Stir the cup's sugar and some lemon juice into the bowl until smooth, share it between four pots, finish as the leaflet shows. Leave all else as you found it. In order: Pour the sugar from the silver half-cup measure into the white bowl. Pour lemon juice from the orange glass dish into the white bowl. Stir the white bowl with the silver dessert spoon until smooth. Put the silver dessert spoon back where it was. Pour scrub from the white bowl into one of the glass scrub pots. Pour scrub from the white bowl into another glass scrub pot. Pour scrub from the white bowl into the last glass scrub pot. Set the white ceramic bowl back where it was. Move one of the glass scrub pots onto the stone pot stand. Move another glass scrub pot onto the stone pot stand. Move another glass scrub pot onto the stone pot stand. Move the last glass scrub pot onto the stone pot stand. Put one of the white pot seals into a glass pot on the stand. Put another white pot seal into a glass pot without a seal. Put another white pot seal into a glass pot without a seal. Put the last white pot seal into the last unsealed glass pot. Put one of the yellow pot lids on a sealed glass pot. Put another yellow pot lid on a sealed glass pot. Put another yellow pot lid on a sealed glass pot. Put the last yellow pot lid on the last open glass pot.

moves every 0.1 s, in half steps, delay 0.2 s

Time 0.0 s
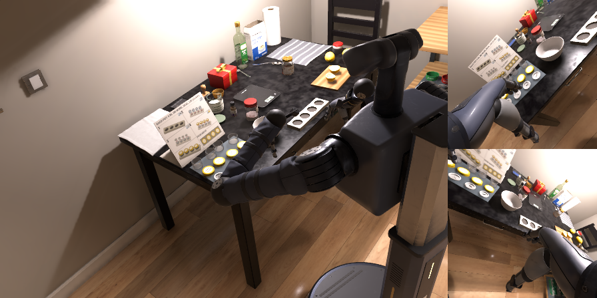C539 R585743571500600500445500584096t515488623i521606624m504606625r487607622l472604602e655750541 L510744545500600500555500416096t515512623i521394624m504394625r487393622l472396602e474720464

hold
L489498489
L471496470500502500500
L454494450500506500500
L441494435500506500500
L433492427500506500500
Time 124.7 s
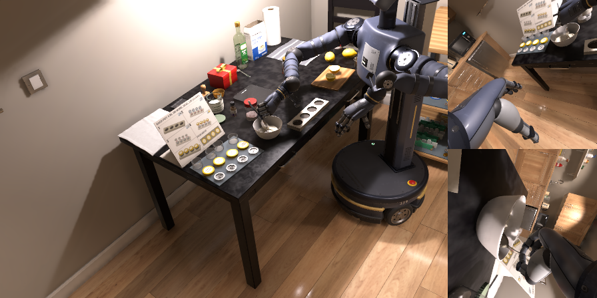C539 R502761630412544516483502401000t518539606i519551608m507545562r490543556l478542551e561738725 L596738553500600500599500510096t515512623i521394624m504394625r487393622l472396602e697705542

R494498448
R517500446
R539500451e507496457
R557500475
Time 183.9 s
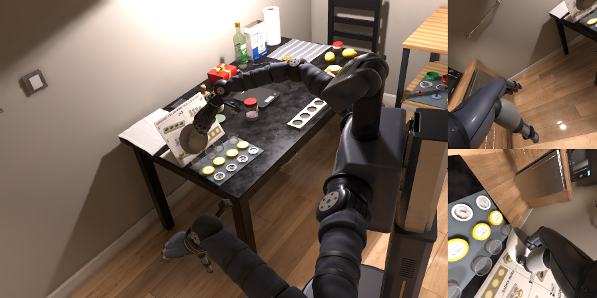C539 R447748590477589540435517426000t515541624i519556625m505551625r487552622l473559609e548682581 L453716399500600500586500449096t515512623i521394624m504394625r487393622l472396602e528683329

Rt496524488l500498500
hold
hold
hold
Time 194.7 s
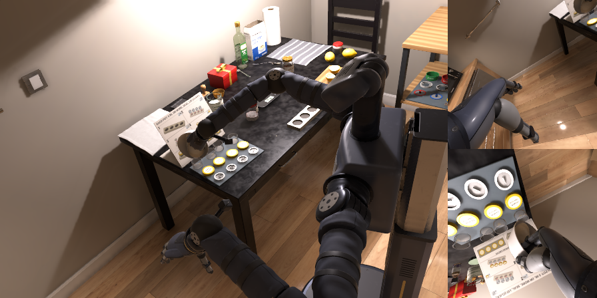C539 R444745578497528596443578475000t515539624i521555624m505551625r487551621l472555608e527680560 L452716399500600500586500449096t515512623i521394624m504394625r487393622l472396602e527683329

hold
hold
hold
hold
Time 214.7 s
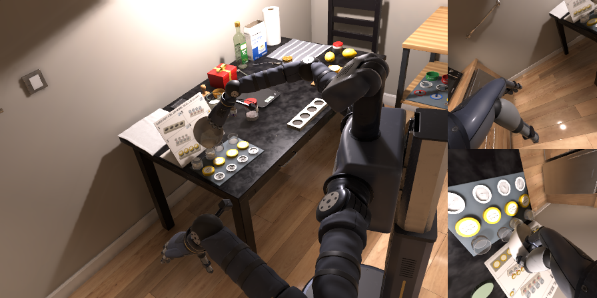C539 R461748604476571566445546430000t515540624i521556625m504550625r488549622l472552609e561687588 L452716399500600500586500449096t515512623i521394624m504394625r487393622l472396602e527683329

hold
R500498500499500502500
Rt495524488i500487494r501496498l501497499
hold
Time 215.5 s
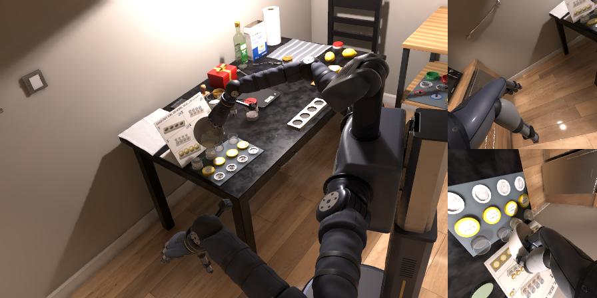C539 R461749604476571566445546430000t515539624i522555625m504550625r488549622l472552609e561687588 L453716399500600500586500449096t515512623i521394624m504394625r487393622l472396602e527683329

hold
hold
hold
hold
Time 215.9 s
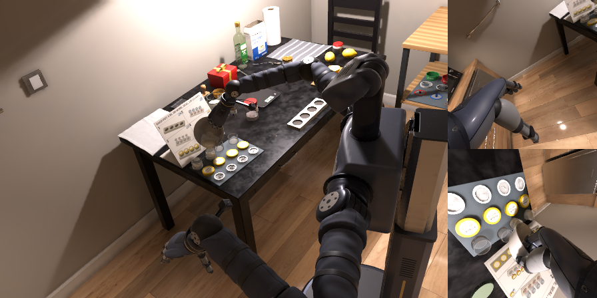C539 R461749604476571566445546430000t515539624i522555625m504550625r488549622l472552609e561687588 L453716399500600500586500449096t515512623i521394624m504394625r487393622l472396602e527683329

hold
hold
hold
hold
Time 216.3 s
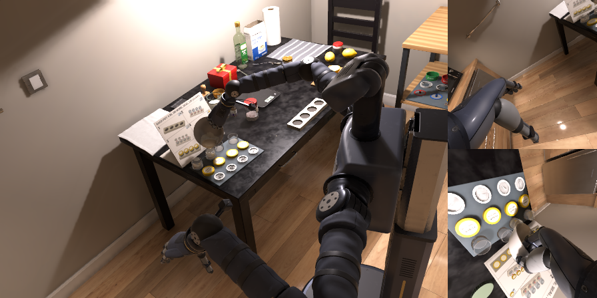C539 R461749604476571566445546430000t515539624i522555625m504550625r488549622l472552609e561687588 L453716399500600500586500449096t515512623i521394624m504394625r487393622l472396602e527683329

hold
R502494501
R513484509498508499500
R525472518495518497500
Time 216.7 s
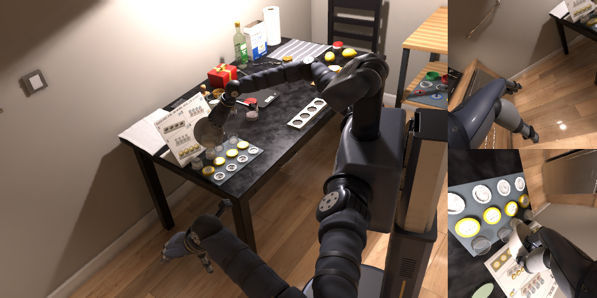C539 R461749604476571566445546430000t515539624i522555625m504550625r488549622l472552609e561687588 L453716399500600500586500449096t515512623i521394624m504394625r487393622l472396602e527683329

R536476528491526496500
R544490532490530494500
R539506529492526494500
R526514520495520495500
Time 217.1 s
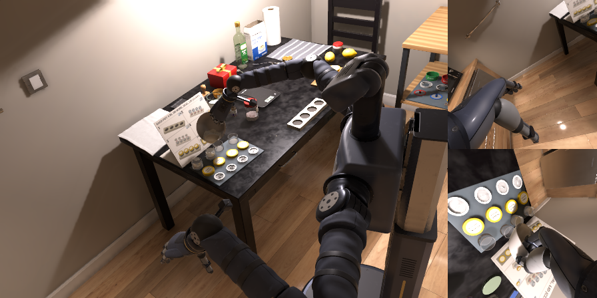C539 R467745607485574565438545435000t515539624i522555625m504550625r488549622l472552609e564686589 L453716399500600500586500449096t515512623i521394624m504394625r487393622l472396602e527683329

R513510511
Rt495525489m501495498r500497499l502496499
hold
R501498498
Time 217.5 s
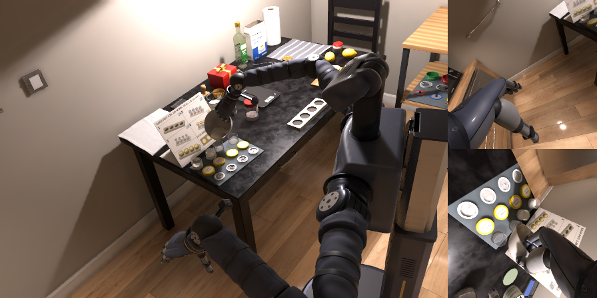C539 R473747612498577563431545443000t515539624i522556625m504550625r488549622l472552609e566686590 L452716399500600500586500449096t515512623i521394624m504394625r487393622l472396602e527683329

hold
hold
hold
hold
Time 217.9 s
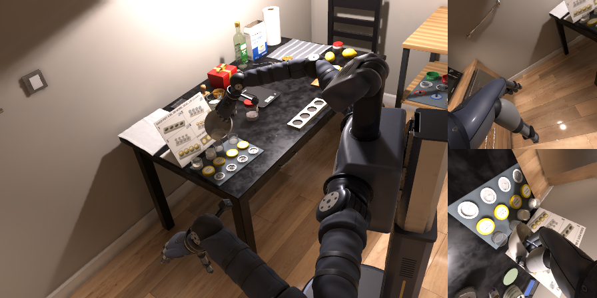C539 R473747612498577563431545443000t515539624i522556625m505550626r487549622l473552609e566686590 L453716399500600500586500449096t515512623i521394624m504394625r487393622l472396602e527683329

hold
hold
hold
hold
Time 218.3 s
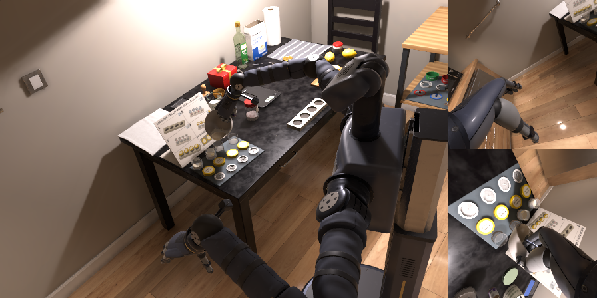C539 R473747612498577563431545443000t515539624i522556625m505550626r487549622l473552609e566686590 L453716399500600500586500449096t515512623i521394624m504394625r487393622l472396602e527683329

hold
hold
hold
hold
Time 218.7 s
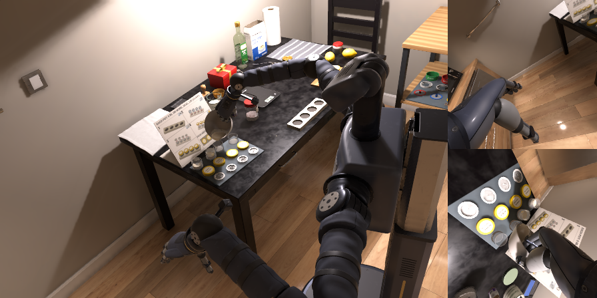C539 R473747612498577563431545443000t515539624i522556625m505550626r487549622l473552609e566686590 L453716399500600500586500449096t515512623i521394624m504394625r487393622l472396602e527683329

hold
hold
hold
hold
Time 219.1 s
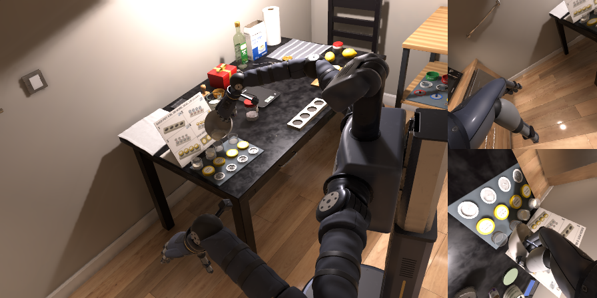C539 R473747612498577563431545443000t515539624i522556625m505550626r487549622l473552609e566686590 L453716399500600500586500449096t515512623i521394624m504394625r487393622l472396602e527683329

hold
hold
hold
hold
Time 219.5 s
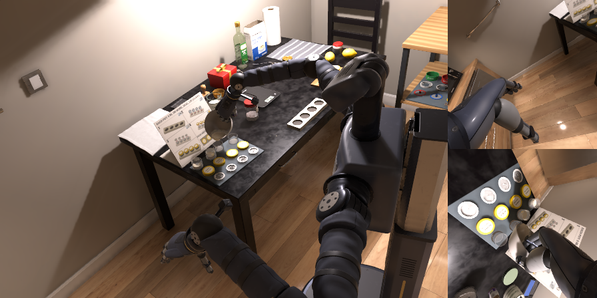C539 R473747612498577563431545443000t515539624i522556625m505550626r487549622l473552609e566686590 L453716399500600500586500449096t515512623i521394624m504394625r487393622l472396602e527683329

hold
hold
hold
hold
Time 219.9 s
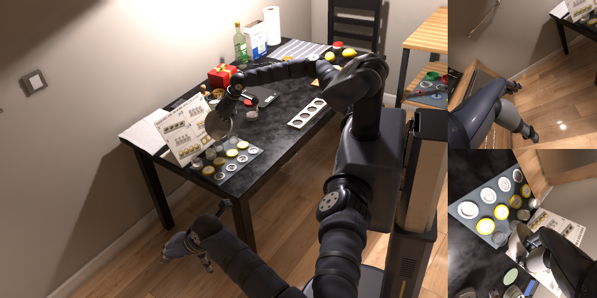C539 R473747612498577563431545443000t515539624i522556625m505550626r487549622l473552609e566686590 L453716399500600500586500449096t515512623i521394624m504394625r487393622l472396602e527683329

hold
hold
hold
hold
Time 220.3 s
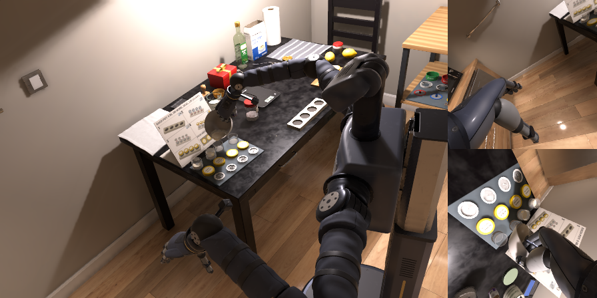C539 R473747612498577563431545443000t515539624i522556625m505550626r487549622l473552609e566686590 L453716399500600500586500449096t515512623i521394624m504394625r487393622l472396602e527683329

hold
hold
hold
hold
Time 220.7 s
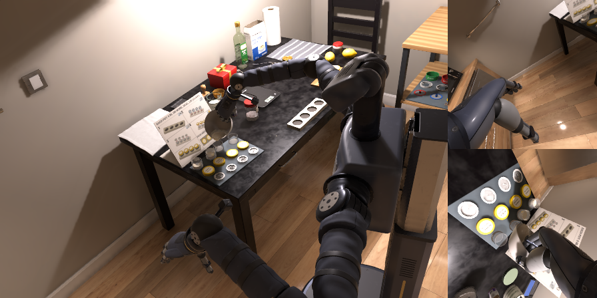C539 R473747612498577563431545443000t515539624i522556625m505550626r487549622l473552609e566686590 L453716399500600500586500449096t515512623i521394624m504394625r487393622l472396602e527683329

hold
hold
hold
hold
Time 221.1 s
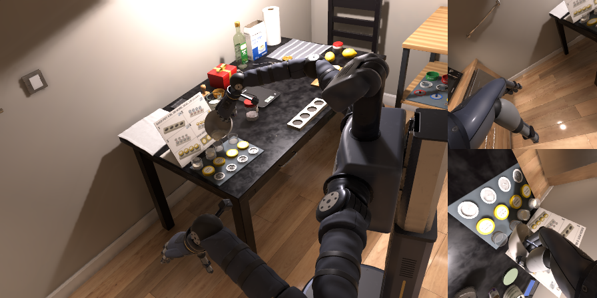C539 R473747612498577563431545443000t515539624i522556625m505550626r487549622l473552609e566686590 L453716399500600500586500449096t515512623i521394624m504394625r487393622l472396602e527683329

hold
hold
hold
hold
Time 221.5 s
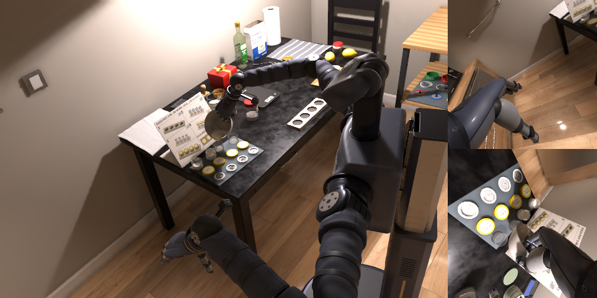C539 R473747612498577563431545443000t515539624i522556625m505550626r487549622l473552609e566686590 L453716399500600500586500449096t515512623i521394624m504394625r487393622l472396602e527683329

hold
hold
hold
hold
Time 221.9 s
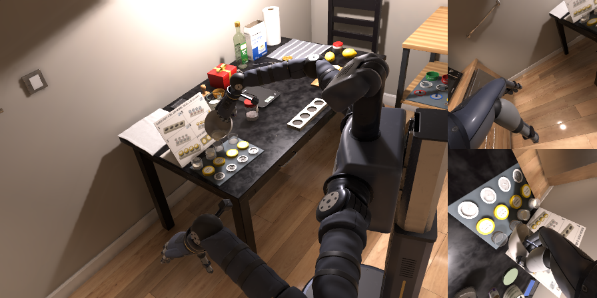C539 R473747612498577563431545443000t515539624i522556625m505550626r487549622l473552609e566686590 L453716399500600500586500449096t515512623i521394624m504394625r487393622l472396602e527683329

hold
R496500493509506496500
R493504487520510491500t496525488m500494496r501496498l500496498
R489500482526508487500e460478482
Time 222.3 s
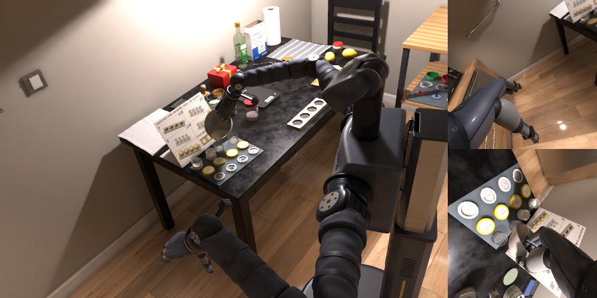C539 R473747612499577564431545444000t515539624i522556625m505550626r487549622l473552609e565686589 L453716399500600500586500449096t515512623i521394624m504394625r487393622l472396602e527683329

R491496480527506487500
R491496480527506487500
R491496482529508486500
R491494482531510486500
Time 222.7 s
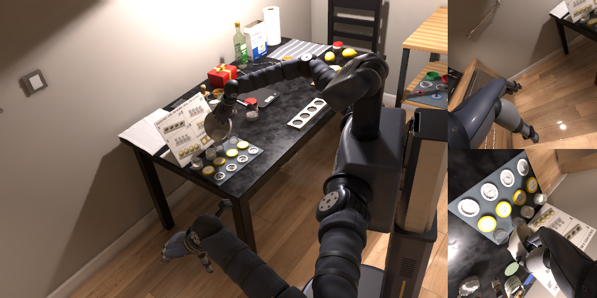C539 R472747609510563577433562458000t515540624i522556625m504550625r488549622l472551609e556682585 L452716399500600500586500449096t515512623i521394624m504394625r487393622l472396602e527683329

R489492480533510483500
R488492476533512483500
R487494474533512485500
R487494474534510487500
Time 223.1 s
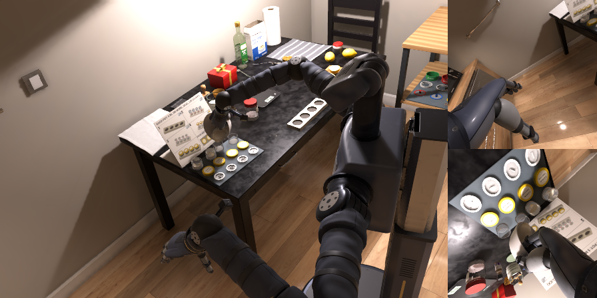C539 R470746606521545587439575476000t515540624i522556625m504550625r488549622l472551609e547681580 L453716399500600500586500449096t515512623i521394624m504394625r487393622l472396602e527683329

R488496476534510487500
R487498474534510487500e443530449
R487500474532510487500
R492500484519506493500
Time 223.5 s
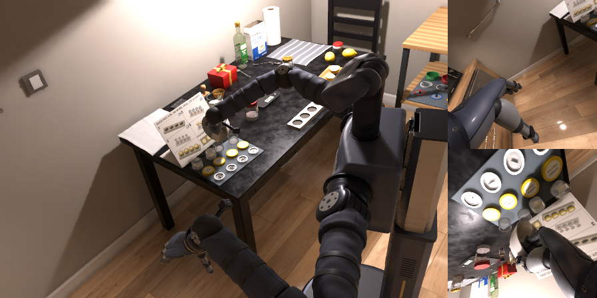C539 R468744601532519593447585501000t515539624i521555625m504550625r488549622l472550608e534683570 L453716399500600500586500449096t515512623i521394624m504394625r487393622l472396602e527683329

hold
R502498501502500501500
hold
hold
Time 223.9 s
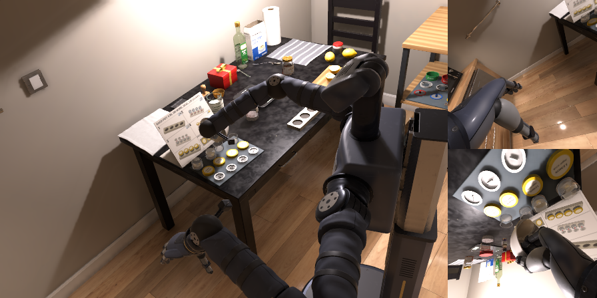C539 R466743598538504593453587516000t515539624i522555624m504550625r488549622l473550608e528687563 L452716399500600500586500449096t515512623i521394624m504394625r487393622l472396602e528683329

R499498498
hold
hold
hold
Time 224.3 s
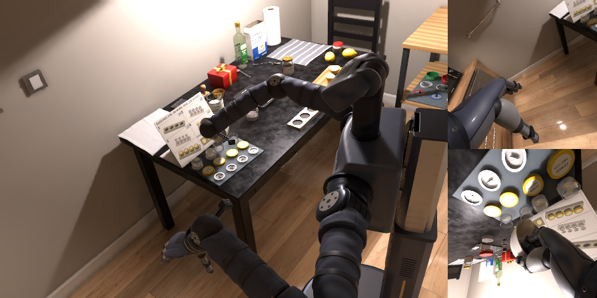C539 R466744598537503593452586516000t515539624i522555624m504550625r488549622l473550608e528687563 L452716399500600500586500449096t515512623i521394624m504394625r487393622l472396602e528683329

hold
hold
Rm500495497r501495497l501497499
hold
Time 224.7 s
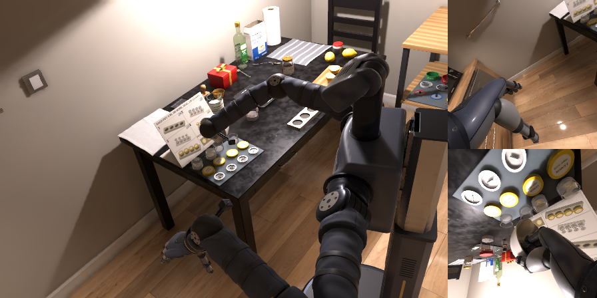C539 R466744598537503593452586516000t515539624i522555624m504550625r488549622l473550608e528687563 L453716399500600500586500449096t515512623i521394624m504394625r487393622l472396602e528683329

hold
hold
hold
hold
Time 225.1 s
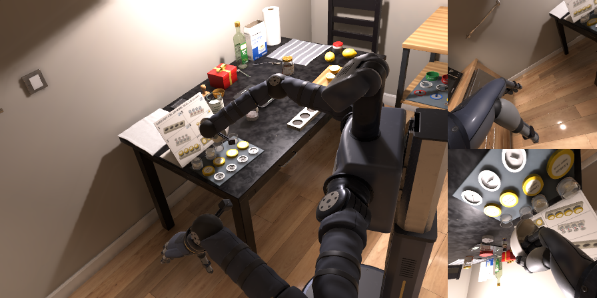C539 R466744598537503593452586516000t515539624i522555624m504550625r488548621l473550608e528687563 L453716399500600500586500449096t515512623i521394624m504394625r487393622l472396602e528683329

hold
hold
R499500496513494493500e497510495
R498504492522488488500e494522493
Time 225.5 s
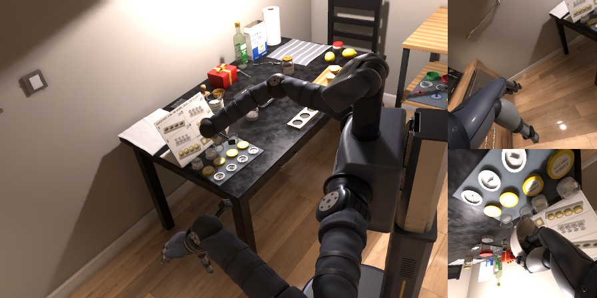C539 R466744598537503593452586516000t515539624i522555624m504550625r488548621l473549608e528687563 L453716399500600500586500449096t515512623i521394624m504394625r487393622l472396602e528683329

R500504492516490492500e497516497
R501500496
hold
hold
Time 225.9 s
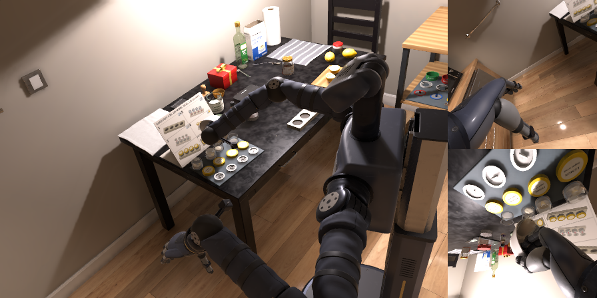C539 R465744597532492595457587522000t515539624i521555624m504550625r488549621l473549608e527690562 L452716399500600500586500449096t515512623i521394624m504394625r487393622l472396602e527684329

Rm501495498r501496498l499498500
L500500500
R500498500
Ri499489496r500497498l499499499
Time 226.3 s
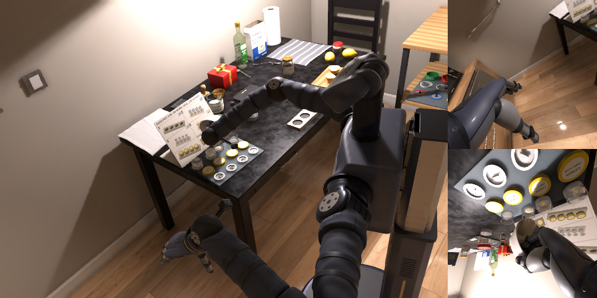C539 R465744597532492595457587522000t515539624i521555624m504550625r488548621l473549608e527690562 L453716399500600500586500449096t515512623i521394624m504394625r487393622l472396602e527684329

hold
hold
R507498511491496504500
R515498525474492511500
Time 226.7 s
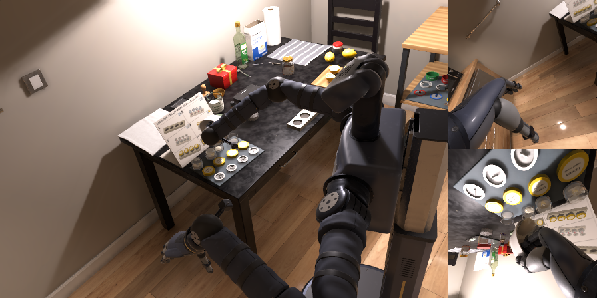C539 R465744597532492595457587522000t515539624i521555625m504550625r488549621l473550608e527690562 L452716399500600500586500449096t515512623i521394624m504394625r487393622l472396602e527684329

R520498536461488517500
R522500538453484519500
R521500534452484521500
R518502530452484523500
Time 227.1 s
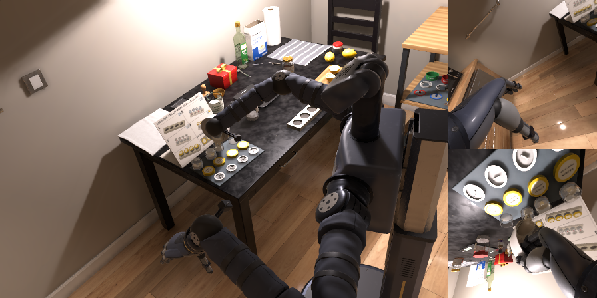C539 R468745602525515596449586500000t515539624i521555625m504550625r488549621l473550608e540685575 L452716399500600500586500448096t515512623i521394624m504394625r487393622l472396602e527684329

R515504527453484525500
R515504527455486524500e578506544
R515502525459490523500e569508534
R512500524459492523500e563512527
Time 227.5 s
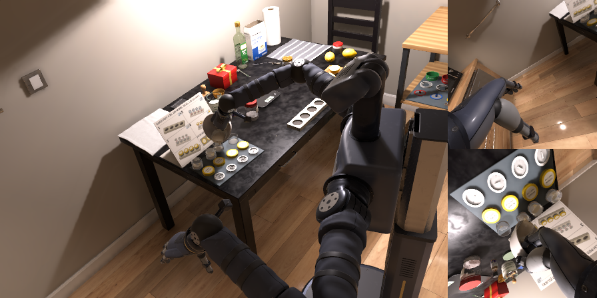C539 R471747608510547588439572469000t515539624i521555625m504550625r488549621l472550608e554686585 L452716399500600500586500449096t515512623i521394624m504394625r487393622l472396602e527684329

R509500518469494516500
hold
R500498500497500503500
hold
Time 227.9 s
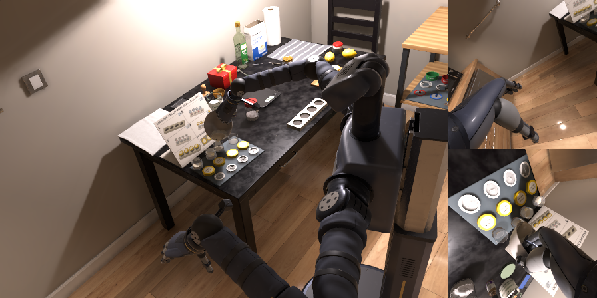C539 R473748612496570571432550447000t515539624i521555625m504550625r488549621l472551609e567688590 L453716399500600500586500449096t515512623i521394624m504394625r487393622l472396602e527683329

R501498498i499488495r501498499
hold
hold
Rr500499500l500497499
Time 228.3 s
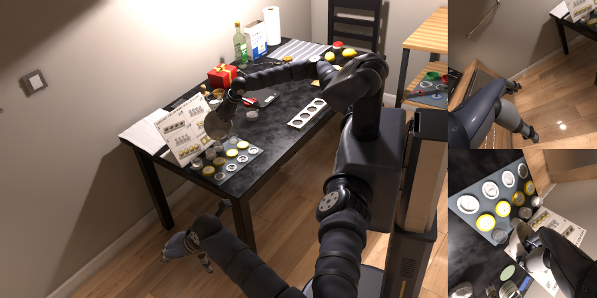C539 R473748612495571570431549446000t515539624i521555625m504550625r488549621l472551609e568688590 L452716399500600500586500449096t515512623i521394624m504394625r487393622l472396602e527683329

hold
hold
hold
hold
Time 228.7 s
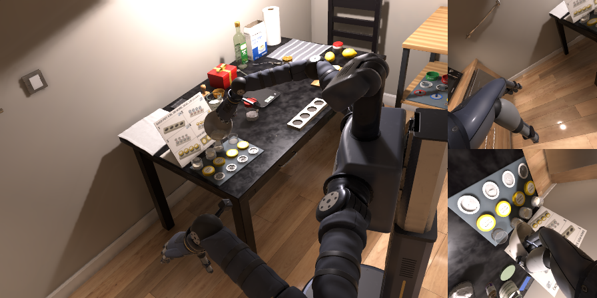C539 R473748612495571570431549446000t515539624i521555625m504550625r488549621l472551609e568688590 L452716399500600500586500449096t515512623i521394624m504394625r487393622l472396602e527683329

hold
hold
hold
hold
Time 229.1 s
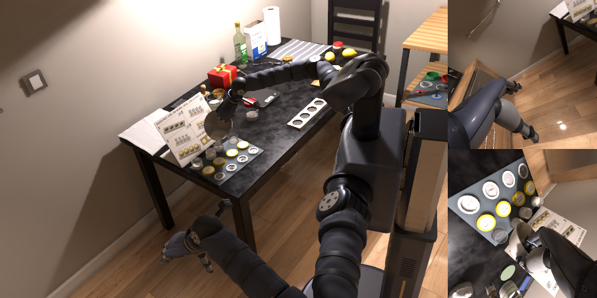C539 R473748612495571570431549446000t515539624i521555625m504550625r488549622l472551609e568688590 L452716399500600500586500449096t515512623i521394624m504394625r487393622l472396602e527683329

hold
hold
Rr500498499l502497499
hold
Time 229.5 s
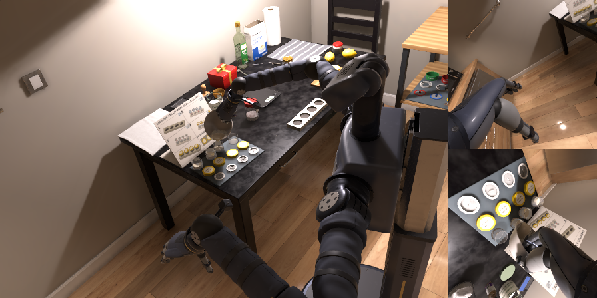C539 R473748612495571570431549446000t515539624i521555625m504550625r488549622l472551609e568688590 L452716399500600500586500449096t515512623i521394624m504394625r487393622l472396602e527683329

hold
hold
hold
hold
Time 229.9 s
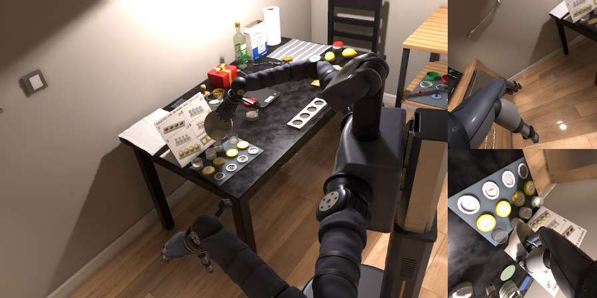C539 R473748612495571570431549446000t515539624i521555625m504550625r488549622l473552609e568688590 L452716399500600500586500449096t515512623i521394624m504394625r487393622l472396602e527683329

hold
hold
hold
hold
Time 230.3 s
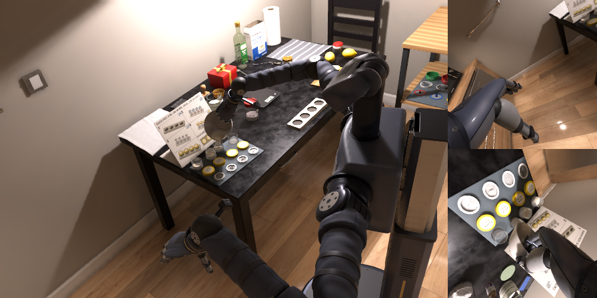C539 R473748612495571570431549446000t515539624i521555625m504550625r488549622l473552609e568688590 L452716399500600500586500449096t515512623i521394624m504394625r487393622l472396602e527683329

hold
hold
hold
hold
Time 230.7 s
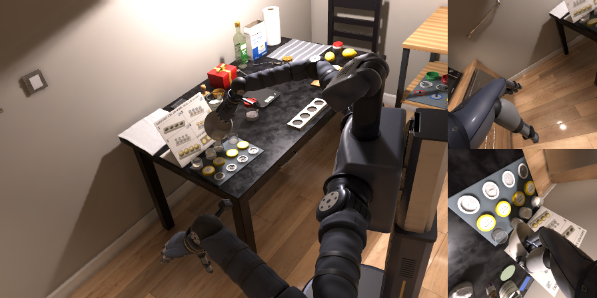C539 R473748612495571570431549446000t515539624i521555625m504550625r488549622l473552609e568688590 L452716399500600500586500449096t515512623i521394624m504394625r487393622l472396602e527683329

hold
hold
hold
hold
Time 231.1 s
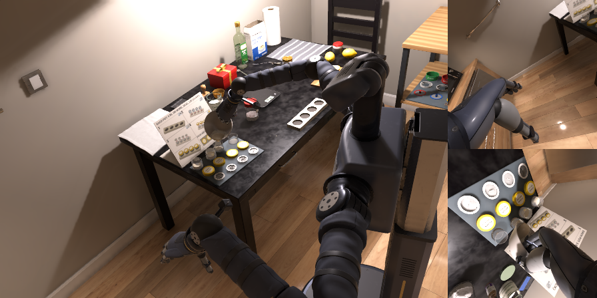C539 R473748612495571570431549446000t515539624i521555625m504550625r488549622l473552609e568688590 L452716399500600500586500449096t515512623i521394624m504394625r487393622l472396602e527683329

hold
hold
hold
hold
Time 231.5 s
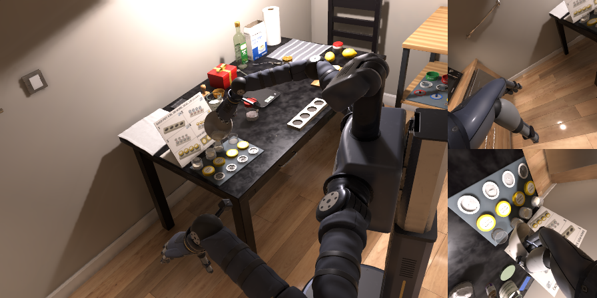C539 R473748612495571570431549446000t515539624i521555625m504550625r488549622l473552609e568688590 L452716399500600500586500449096t515512623i521394624m504394625r487393622l472396602e527683329

hold
Ri499487494l500496498
hold
hold
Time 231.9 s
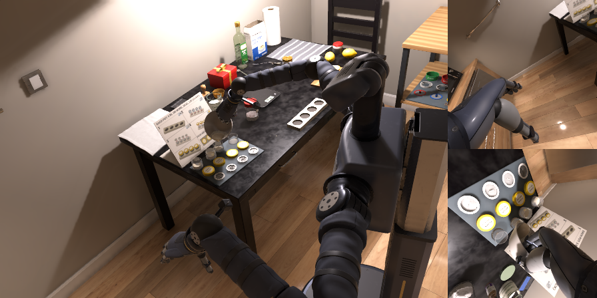C539 R473748612495571570431549446000t515539624i521555625m504550625r488549622l473552609e568688590 L452716399500600500586500449096t515512623i521394624m504394625r487393622l472396602e527683329

hold
hold
hold
hold
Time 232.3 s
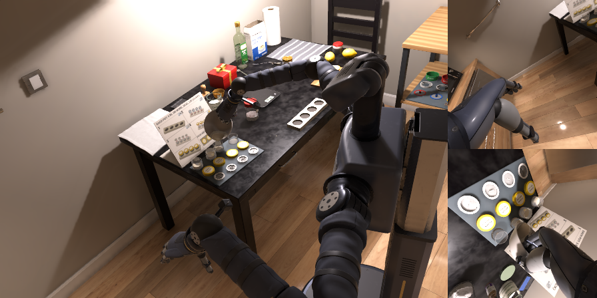C539 R473748612495571570431549446000t515539624i521555625m504550625r488549621l472551609e568688590 L452716399500600500586500449096t515512623i521394624m504394625r487393622l472396602e527683329

hold
hold
hold
hold
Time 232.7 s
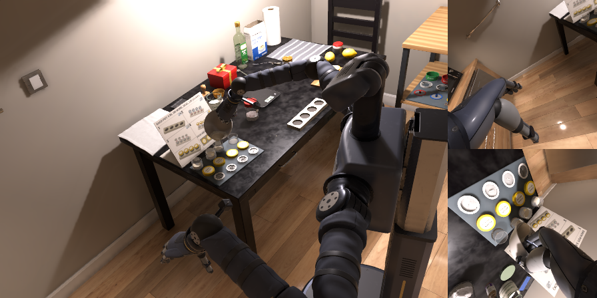C539 R473748612495571570431549446000t515539624i521555625m504550625r488549621l472551609e568688590 L452716399500600500586500449096t515512623i521394624m504394625r487393622l472396602e527683329

hold
hold
hold
hold
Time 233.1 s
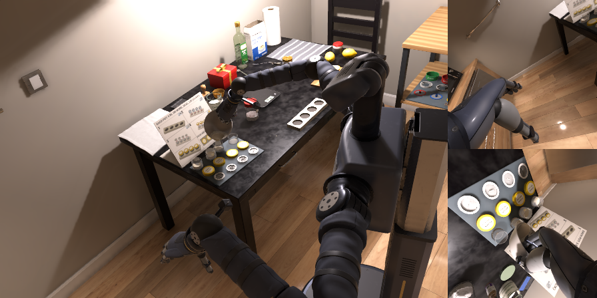C539 R473748612495571570431549446000t515539624i521555625m504550625r488549621l472551609e568688590 L452716399500600500586500449096t515512623i521394624m504394625r487393622l472396602e527683329

hold
hold
R508486508500496500500
R520476520498492499500
